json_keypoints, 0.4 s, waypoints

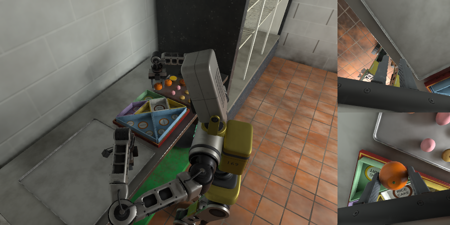R 446 -447 101, 0 -1 -100, -95 -32 0, 54. L 369 170 131, 0 0 -100, 43 -91 0, 22. Base. Camera 23 664 1031, 22 -68 -70, -96 -29 -1
{"right": {"points": [446.1, -446.6, 220.8, 481.4, -435.2, 100.9, 411.4, -459.2, 100.8]}, "left": {"points": [369.4, 170.2, 251.4, 377.9, 151.1, 131.4, 360.2, 188.8, 131.4]}, "base": [0.0, 0.0, 0.000]}

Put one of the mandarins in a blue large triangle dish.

{"right": {"points": [449.2, -292.0, 220.9, 484.5, -282.8, 100.9, 414.3, -302.6, 100.9]}, "left": {"points": [369.5, 170.5, 251.5, 378.1, 151.3, 131.6, 360.3, 189.0, 131.5]}}
